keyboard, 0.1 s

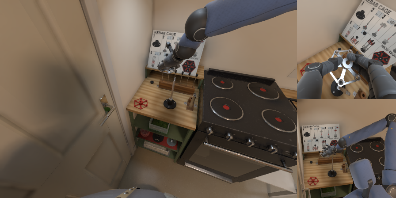R 114 359 646, -12 67 73, 91 -22 35, 17, tips 0 -22 176, 15 9 174, -15 26 178. Base. Camera 655, 0 71 70, 100 0 0

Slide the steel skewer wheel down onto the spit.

> x15 thumb 0 -2 0 middle 0 1 1
